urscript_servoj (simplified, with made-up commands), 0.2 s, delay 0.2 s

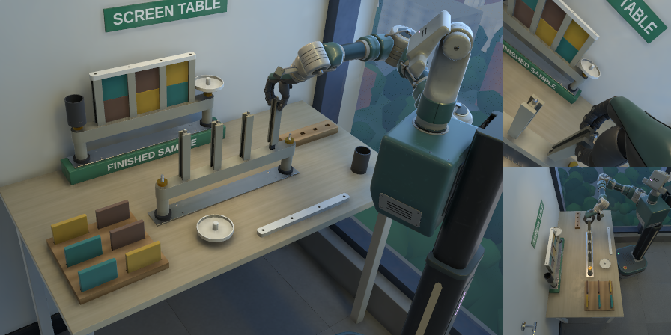R joints 103 45 -92 118 -118 92 -94, 536 -110 276, 4 -3 -100, 97 -26 5, 21, tips 15 30 124, 24 66 125, 6 65 125, -10 42 56, -22 42 51. Torso joints 640. Base. Camera -256 1100 1073, 47 -66 -58, -78 -62 7
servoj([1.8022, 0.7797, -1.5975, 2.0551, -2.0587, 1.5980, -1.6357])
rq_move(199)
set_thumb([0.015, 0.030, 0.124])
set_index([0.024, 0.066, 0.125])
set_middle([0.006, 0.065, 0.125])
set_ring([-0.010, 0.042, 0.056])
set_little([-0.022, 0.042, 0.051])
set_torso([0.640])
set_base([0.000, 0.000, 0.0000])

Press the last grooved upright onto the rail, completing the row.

servoj([1.7869, 0.7807, -1.6062, 2.0628, -2.0775, 1.5910, -1.6231])
rq_move(238)
set_thumb([0.016, 0.046, 0.119])
set_index([0.023, 0.059, 0.123])
set_middle([0.005, 0.057, 0.123])
set_little([-0.021, 0.041, 0.051])
